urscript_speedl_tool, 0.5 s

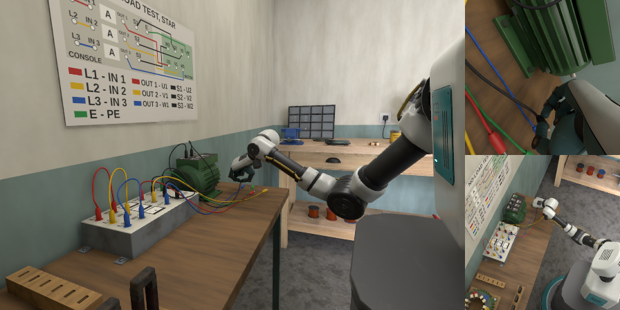R 35 267 911, 10 89 44, -96 -3 28, 0, tips 18 37 106, 19 59 107, 7 44 64, -10 41 58, -21 40 52. Base. Camera 306, 0 17 99, 100 2 0

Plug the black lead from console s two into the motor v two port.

speedl(in_tool([-0.032, 0.050, -0.160, -0.06, 0.60, 0.36]), a=5)
rq_move(255)
set_thumb([-0.001, 0.003, -0.002])
set_index([0.000, 0.000, 0.000])
set_middle([0.000, 0.002, 0.000])
set_ring([0.001, 0.003, -0.003])
set_little([-0.001, 0.002, -0.001])
set_base([0.000, 0.000, 0.000])
